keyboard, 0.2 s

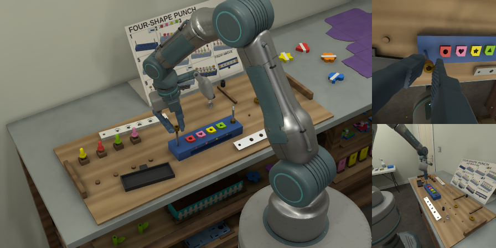R -60 1050 1233, 17 98 4, 95 -18 27, 16. Base. Camera 1174, -2 65 76, 100 4 0

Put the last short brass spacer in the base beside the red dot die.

> f6 j2 x16
